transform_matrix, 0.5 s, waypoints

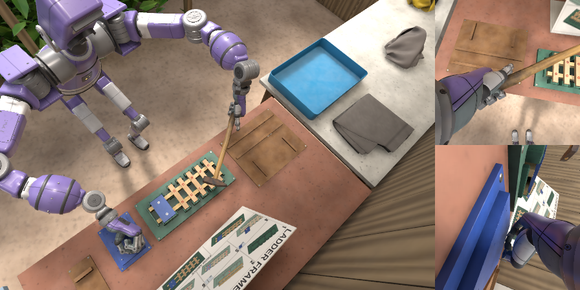R 723 -355 824, 67 -62 -41, 68 74 0, 0, tips 18 40 106, 20 52 108, 6 44 68, -10 40 60. L 625 230 910, -44 -54 -71, -72 -26 65, 0, tips 64 -97 79, 22 -39 63, 6 -41 53, -12 -40 47. Base. Camera 902 -226 1770, -23 37 -90, 75 65 8
right matrix: -0.302 0.676 0.672 0.723 0.276 0.737 -0.617 -0.355 -0.912 -0.001 -0.409 0.824; gripper: 0.000; thumb: 0.018 0.040 0.106; index: 0.020 0.052 0.108; middle: 0.006 0.044 0.068; ring: -0.010 0.040 0.060
left matrix: 0.540 -0.715 -0.443 0.625 -0.796 -0.263 -0.545 0.230 0.273 0.647 -0.712 0.910; gripper: 0.000; thumb: 0.064 -0.097 0.079; index: 0.022 -0.039 0.063; middle: 0.006 -0.041 0.053; ring: -0.012 -0.040 0.047
base: 0.000 0.000 0.000

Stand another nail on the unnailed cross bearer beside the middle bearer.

right matrix: -0.303 0.675 0.673 0.724 0.276 0.737 -0.617 -0.355 -0.912 -0.001 -0.409 0.833; thumb: 0.019 0.043 0.105; index: 0.020 0.047 0.105; middle: 0.006 0.045 0.064; ring: -0.010 0.042 0.057
left matrix: 0.537 -0.723 -0.435 0.625 -0.792 -0.253 -0.556 0.230 0.292 0.643 -0.708 0.911; thumb: 0.064 -0.096 0.079; index: 0.022 -0.039 0.058; middle: 0.005 -0.045 0.052; ring: -0.012 -0.042 0.046
